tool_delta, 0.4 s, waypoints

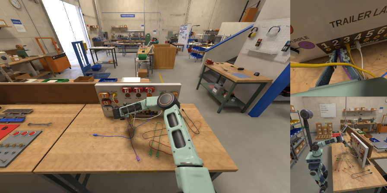R -178 651 673, 1 70 72, 100 -2 0, 13. Base. Head 0 34. Camera 728, 0 56 83, 100 0 0

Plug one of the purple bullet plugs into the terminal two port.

R514500514500501500487 B500500500
